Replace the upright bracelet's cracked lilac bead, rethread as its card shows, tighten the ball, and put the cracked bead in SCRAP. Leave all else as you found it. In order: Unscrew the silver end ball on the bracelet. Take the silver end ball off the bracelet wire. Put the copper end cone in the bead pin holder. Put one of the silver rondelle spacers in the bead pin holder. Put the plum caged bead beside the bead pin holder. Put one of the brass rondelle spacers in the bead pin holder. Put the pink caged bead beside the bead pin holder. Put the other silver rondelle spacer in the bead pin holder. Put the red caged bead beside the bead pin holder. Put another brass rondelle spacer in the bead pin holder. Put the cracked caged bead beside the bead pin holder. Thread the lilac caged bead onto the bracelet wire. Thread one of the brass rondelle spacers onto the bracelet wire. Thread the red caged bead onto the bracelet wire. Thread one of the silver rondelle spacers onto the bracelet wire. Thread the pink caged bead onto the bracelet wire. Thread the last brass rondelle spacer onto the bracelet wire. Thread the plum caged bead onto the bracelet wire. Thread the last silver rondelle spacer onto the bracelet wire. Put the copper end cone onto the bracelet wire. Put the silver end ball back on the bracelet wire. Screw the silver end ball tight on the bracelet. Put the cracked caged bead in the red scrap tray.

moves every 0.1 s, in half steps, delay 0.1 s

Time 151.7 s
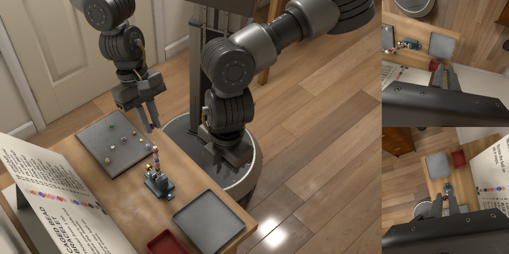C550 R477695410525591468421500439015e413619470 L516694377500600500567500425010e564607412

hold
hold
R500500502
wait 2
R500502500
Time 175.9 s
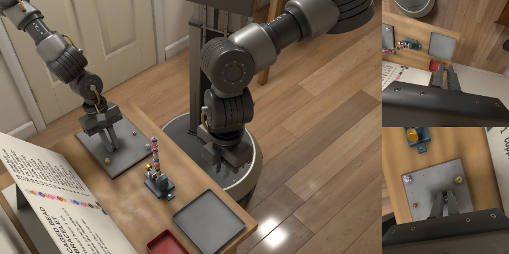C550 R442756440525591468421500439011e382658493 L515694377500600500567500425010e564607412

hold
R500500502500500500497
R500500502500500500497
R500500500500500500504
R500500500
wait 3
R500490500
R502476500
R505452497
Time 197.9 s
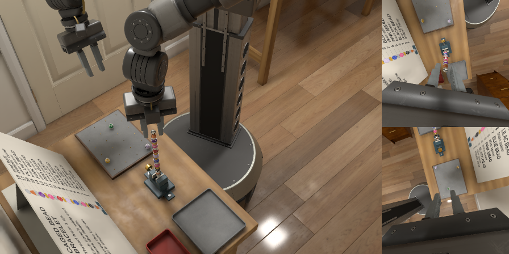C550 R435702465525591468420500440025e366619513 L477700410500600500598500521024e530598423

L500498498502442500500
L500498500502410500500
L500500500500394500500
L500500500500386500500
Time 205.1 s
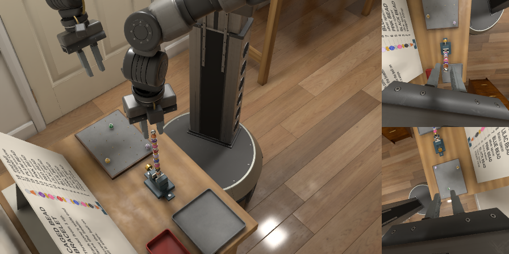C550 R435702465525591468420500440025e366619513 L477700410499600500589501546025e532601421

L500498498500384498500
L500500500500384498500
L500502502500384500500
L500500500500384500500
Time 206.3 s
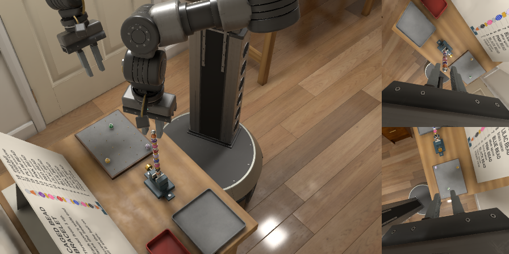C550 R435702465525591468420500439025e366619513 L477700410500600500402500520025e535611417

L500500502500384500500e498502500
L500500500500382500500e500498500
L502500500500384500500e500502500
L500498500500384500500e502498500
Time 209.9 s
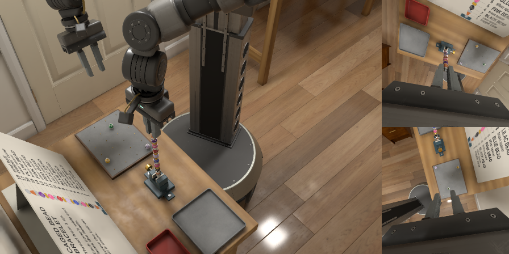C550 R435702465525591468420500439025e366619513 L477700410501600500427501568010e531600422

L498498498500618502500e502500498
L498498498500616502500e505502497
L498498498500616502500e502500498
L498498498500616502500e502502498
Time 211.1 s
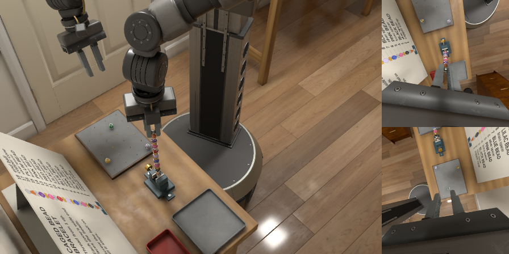C550 R435702465525591468420500440025e366619513 L477700410500600501598500521010e530599423

L498498500500500502514
hold
hold
hold
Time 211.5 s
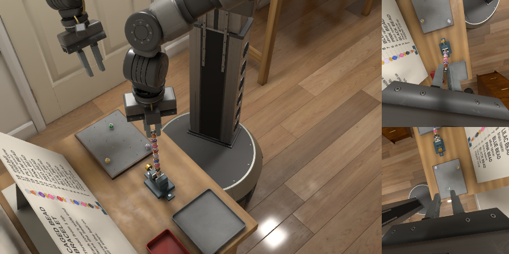C550 R435702465525591468420500439025e366619513 L477700410500600501598500520012e531598423

L502500500500490500500
L502500500500458500500
L502500500500424498500
L500502500500400498500
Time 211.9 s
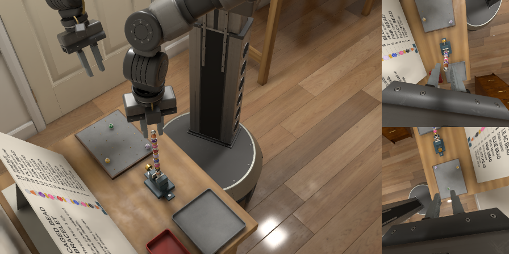C550 R435702465525591468420500440025e366619513 L477700410499600500595501531024e531599422

L500502500500390500500
L500500500500386500500
L502500500500384500500
L502500500500382500500
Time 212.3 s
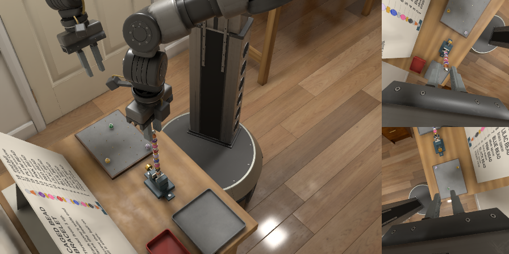C550 R435702465525591468420500440025e366619513 L477700410500600500548500588024e533604419

L500500500500384500500
L500500500500384498500
L500500500500382498500e501518494
L500500500500382500500e500502500
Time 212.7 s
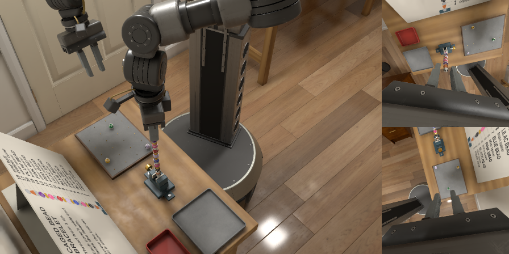C550 R435702465525591468420500439025e366619513 L477700410500600500467500594024e534610417

L500498500500384500500
L500498502500386500500e498498502
L500500502500384500500e498500500
L500500500500384498500e500494502
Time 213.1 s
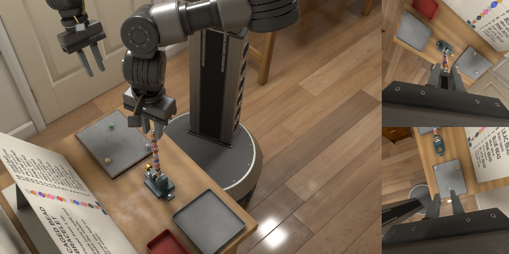C550 R435702465525591468420500439025e366619513 L477700410500600500408500539024e534611417

L502500500500384498500
L500500500500384500500e502498500
L500500500500382500500
L500498500500384500500e500494502
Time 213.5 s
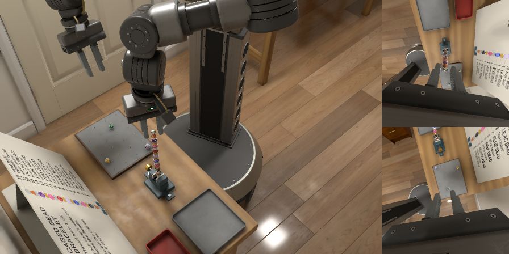C550 R435702465525591468420500439025e366619513 L477700410500600500409501458024e534611417

L502500500500386500500
L502500500500384500500e500494502
L500502500502382500500
L500498500502384498500e500494502
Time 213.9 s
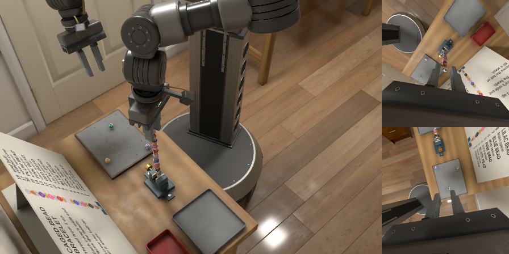C550 R435702465525591468420500439025e366619513 L477700410500600500469500405024e535611417

L500500500502386498500
L500498500500392500500e500492502
L500500502500410500500
L502498500500446500500
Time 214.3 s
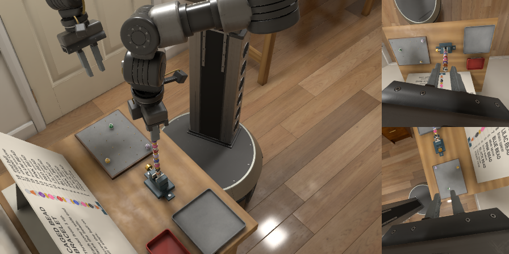C550 R435702465525591468420500440025e366619513 L477700410500600501547501412024e535611416

L502502500500480500500
hold
L500500500500502500476
hold
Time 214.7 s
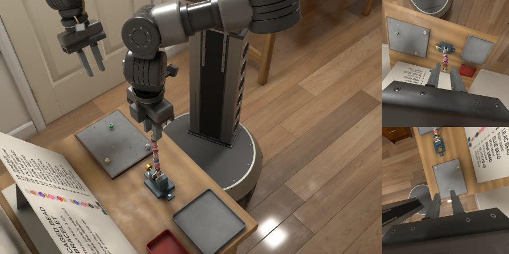C550 R435702465525591468420500439025e366619513 L477700410500600501567501426024e535611416

L500498502500500500500
hold
L502500500
hold
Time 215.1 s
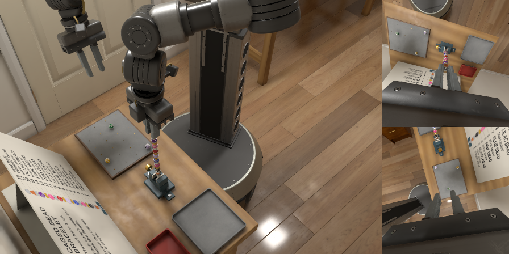C550 R435702465525591468420500440025e366619513 L477700410500600501567501426011e535611416

L502500500500508500500e497492504
L502500500500540500500e495482507
L502500500500576500500
L502500500500600500500
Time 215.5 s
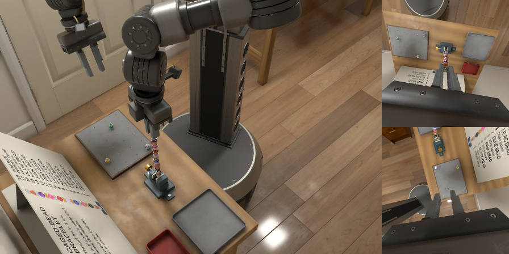C550 R435702465525591468420500440025e366619513 L476700410499600501558501419010e535610417

L502500500498612500500
L502500500498616500500
L502500498500616500500e488470516
L502500498500616500500
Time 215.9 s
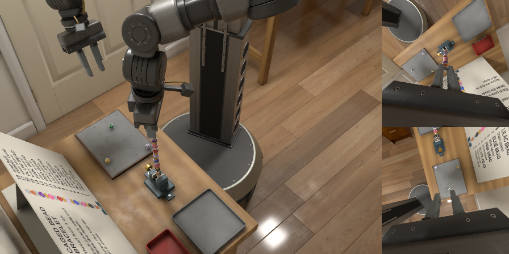C550 R435702465525591468420500440025e366619513 L476700410500600501476501403010e533606419

L502500498498618500500
L503500496498616500500
L501500496500616500500e495490507
L501500496500616500500e500502500
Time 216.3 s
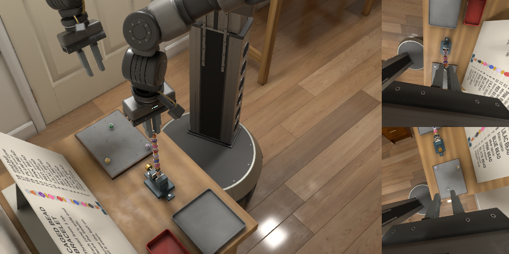C550 R435702465525591468420500439025e366619513 L477700410500600501412501453010e531600422

L501500496498616502500e500502498
L501500496498616502500e500500498
L499500496498614500500e502502498
L499500496500616500500
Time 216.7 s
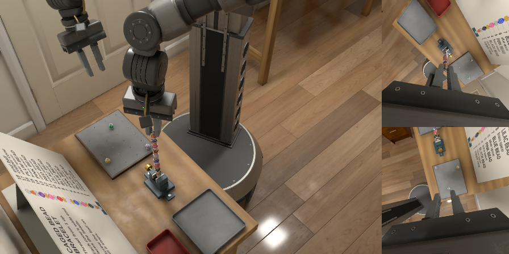C550 R435702465525591468420500439025e366619513 L477700411500600500406500533010e531600422

L499500496500618502500e502500500
L499500496500616502500
L497500495498616502500e500500500
L496500497498616502500e500502498
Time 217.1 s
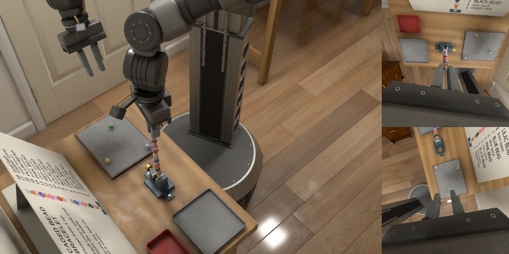C550 R435702465525591468420500439025e366619513 L477700410501600501460499592010e531600422

L496500497500618502500e503504496
L496500497500616502500e502502498
L496500499500616502500e502498500
L496500499500618502500e502502498
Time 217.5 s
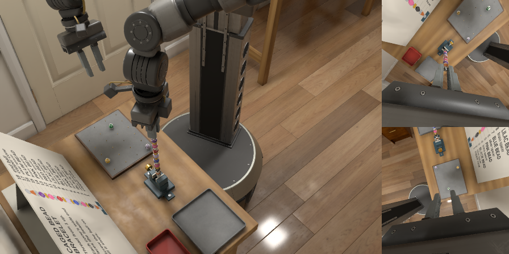C550 R435702465525591468420500439025e366619513 L477700410500600500541500591010e531600422

L496500499500616502500
L496500501500606502500
L498500502500590502500
L498500502500554500500
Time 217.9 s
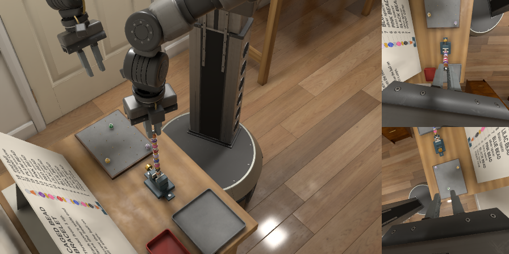C550 R435702465525591468420500439025e366619513 L477700410500600500593500536010e531599423

hold
hold
L498500502502500500514
hold
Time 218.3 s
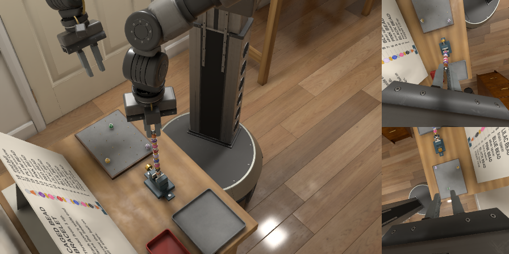C550 R435702465525591468420500440025e366619513 L477700410500600500598500520010e530597424

hold
hold
hold
L502500500500476500500
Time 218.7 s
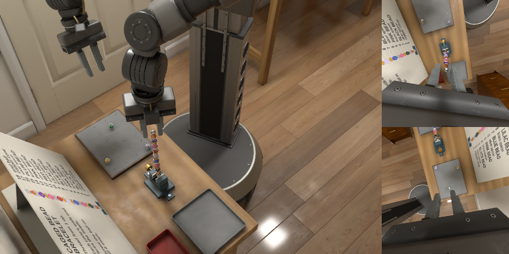C550 R435702465525591468420500440025e366619513 L476700410500600501598500520024e530598424

L502500500500440500500
L502500498500410500500
L500498498498394500500
L500500500498386500500
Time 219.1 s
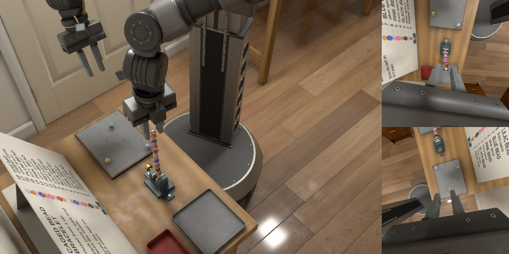C550 R435702465525591468420500440025e366619513 L477700410500600501579500561024e531600422

L500500500500384500500
L500500500500384500500
L500498500500384500500
L500500500500384500500
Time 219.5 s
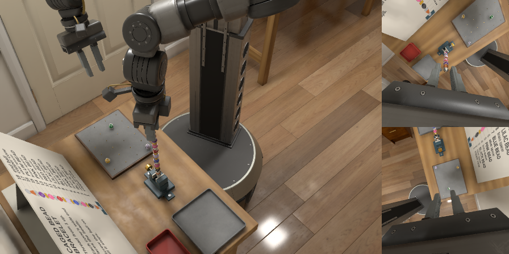C550 R435702465525591468420500439025e366619513 L477700410500600500508500600024e533605419

L500500500500384500500
L500500500500384500500e503520492
L500500500500384500500e500504498
L500500500500384500500
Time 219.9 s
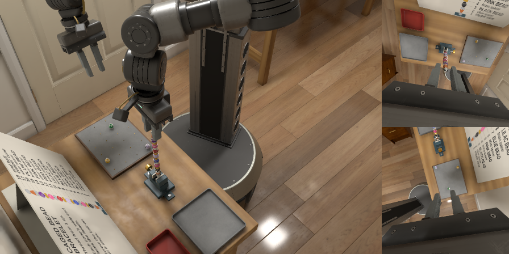C550 R435702465525591468420500439025e366619513 L477700410500600500432500573024e534610417

L500500502500384500500e498498502
L502500502500382500500e498500502
L502500500500382500500e497492504
L500500500502384500500
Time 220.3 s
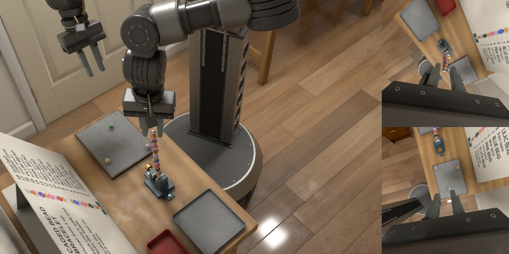C550 R435702465525591468420500439025e366619513 L477700410500600499400500509024e534610417

L500498500502384500500e496498501
L502500500500382500500
L500500500500384500500e500494502
L500502502500382500500
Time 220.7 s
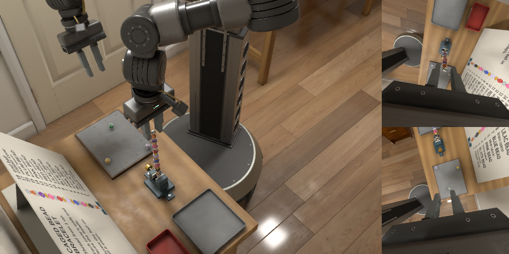C550 R435702465525591468420500439025e366619513 L477700410500600500434500425024e534611417

L500498500500384498500e500496502
L502500500502384500500e500500500
L500498500500384500500e500494502
L500500500500388500500e502502498
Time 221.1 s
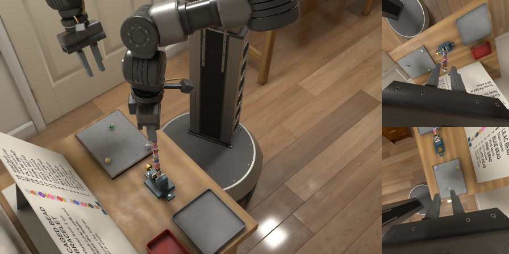C550 R435702465525591468420500440025e366619513 L477700410500600501510501401024e534611417

L500500500500400500500
L500500500502428500500
L500500500502464500500
hold
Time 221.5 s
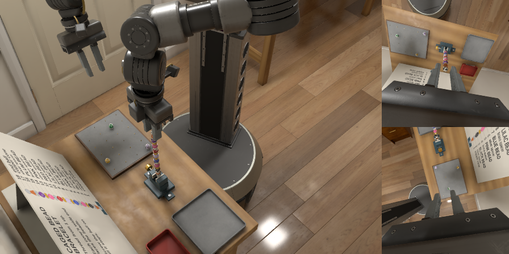C550 R435702465525591468420500439025e366619513 L477700410500600501566501425024e535612416

L502500500500500500476
hold
hold
hold
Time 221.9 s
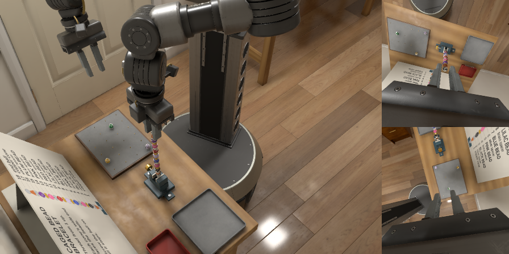C550 R435702465525591468420500439025e366619513 L477700410500600501567501426012e535613416

hold
L500500500498524500500
L500500500498560500500e495482507
L500500500500590500500
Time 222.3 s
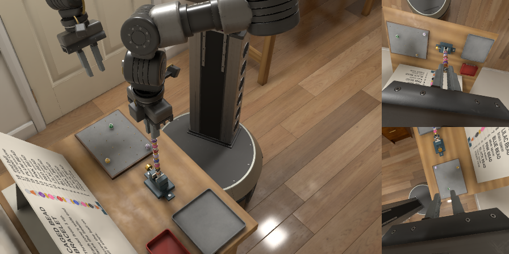C550 R435702465525591468420500439025e366619513 L477700410500600500558500418010e535612416

L500500500500606500500
L500500498500612500500e492476511
L500500498500616500500
L500500498498616500500
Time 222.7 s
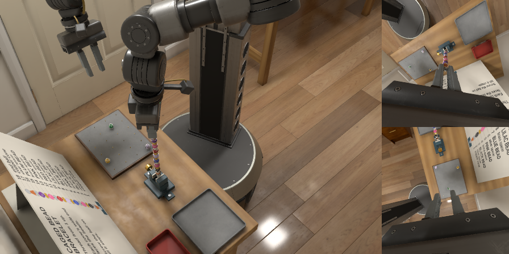C550 R435702465525591468420500439025e366619513 L477700410500600501486501401010e534608418

L500500498498616502500e492470515
L500500498498616502500
L500500498498614500500
L501500496498616500500e493486509
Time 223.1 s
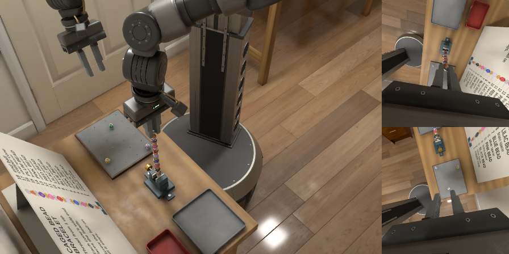C550 R435702465525591468420500439025e366619513 L477700410500600500418500443010e532602421

L501500496500618500500
L501500496500616502500e502498500
L499500496500616502500e505504497
L499500496500616502500e502502498
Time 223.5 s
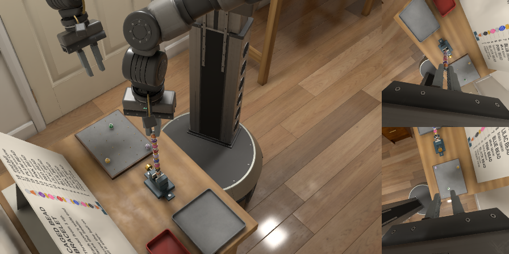C550 R435702465525591468420500439025e366619513 L477700410500600500403500523010e531600422

L499500496498616502500e502500498
L499500496498616502500e502500498
L498500498500618500500e503504496
L498500498500616500500
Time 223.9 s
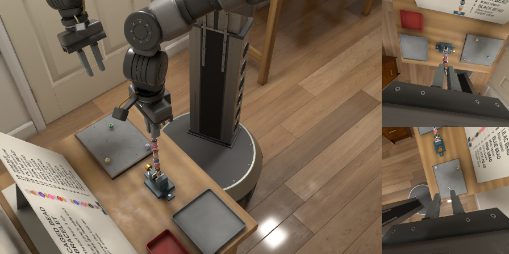C550 R435702465525591468420500439025e366619513 L477700410500600500451500587010e531600422

L498500498500616502500e502498500
L496500497500616502500e504502499
L496500497500616502500e502502498
L498500500500618502500e502500498
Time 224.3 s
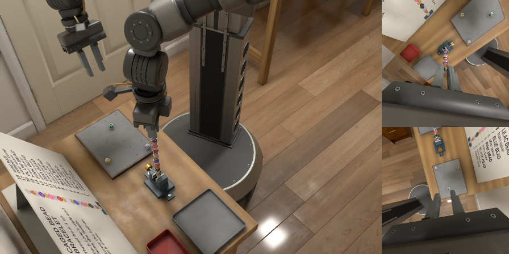C550 R435702465525591468420500439025e366619513 L477700410500600500521500598010e531600422

L498500500500618502500e502500498
L500500498500610500500e502502498
L500500498500602500500
L498500498500572500500
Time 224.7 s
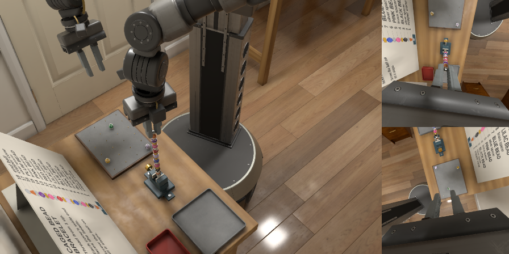C550 R435702465525591468420500440025e366619513 L477700410500600501590500543011e531600422

L498500500500536500500
hold
hold
L498500500500500502514
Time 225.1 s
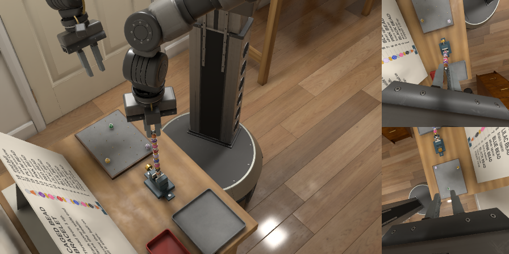C550 R435702465525591468420500439025e366619513 L477700410500600501598500521010e531599423

hold
hold
hold
hold
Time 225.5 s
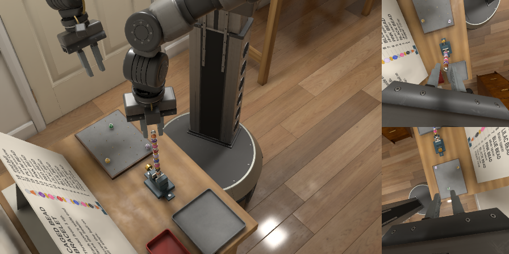C550 R435702465525591468420500440025e366619513 L477700410499600501598501521024e531599423

L502494500500498500500
L502486500500494500500
L500474502497482504500
L497464506497470508500
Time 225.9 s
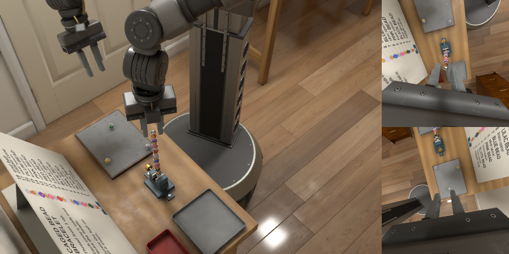C550 R435702465525591468420500440025e366619513 L477698410499600500597501524024e531598423

L493464519497454510500
L489478537498444512500
L480498554498436516500
L476518567500434516500
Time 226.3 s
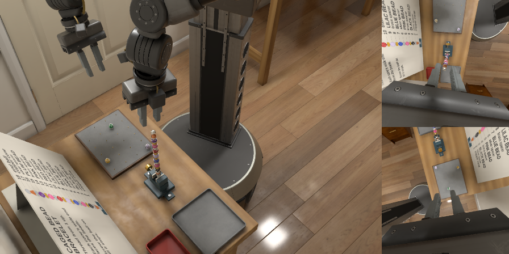C550 R435702465525591468420500439025e366619513 L475693414493600497586507550024e536596422

L476542569503434519500
L479564562503432519500
L483584550505432519500
L484598540507434521500
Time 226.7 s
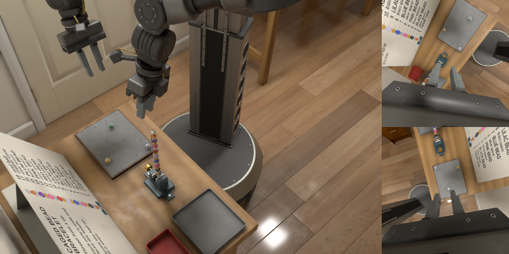C550 R435702465525591468420500439025e366619513 L470703428482598491547516587024e535603419

L487606535509434521500
L489608533511434522500
L489608533511436524500
L490606531511438524500e486610498
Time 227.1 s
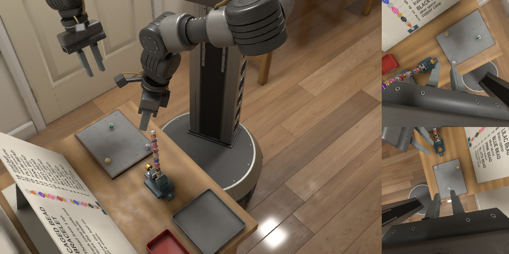C550 R435702465525591468420500440025e366619513 L467725435473595487500513599024e530623416

L490600525511446522500e492600501
L493592519512454518500
L496572512508466513500
L499554508505478509500
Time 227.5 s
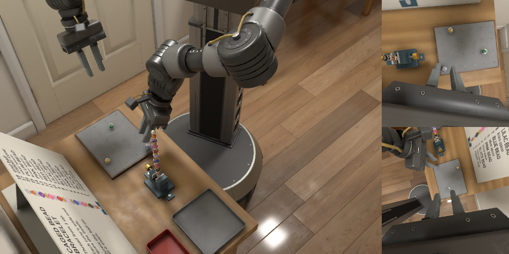C550 R435702465525591468420500439025e366619513 L465742440466592483466504594024e528644416

L500528502501490504500
L500512500
hold
hold
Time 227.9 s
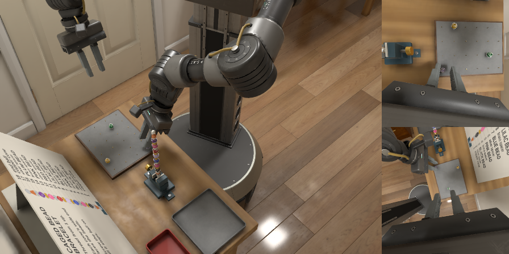C550 R435702465525591468420500439025e366619513 L465750441464591481456501590024e529652417

L502502500
L502506498
L505512497
L505520497
L502526500
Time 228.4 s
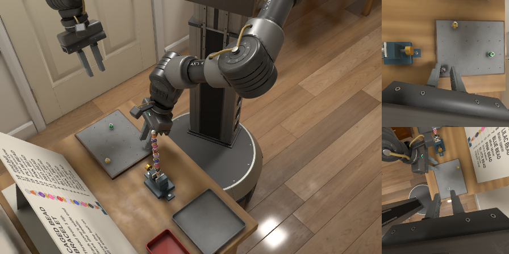C550 R435702465525591468420500439025e366619513 L465751441464591481456501590024e529653417

L500522500
L500514502
L500506500
hold
